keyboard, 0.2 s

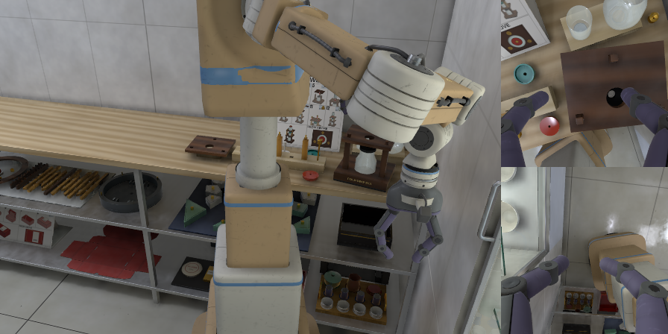R 283 544 633, -4 99 -11, -98 -2 20, 33, tips 0 -25 146, 0 25 146. L 380 602 1442, 17 95 27, 85 -1 -52, 81, tips 0 49 146, 0 -48 146. Base. Camera 838, 0 49 87, 100 0 0

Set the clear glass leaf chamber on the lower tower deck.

R> x1 L> d18 r14 w38 k1 e4 j1 x1
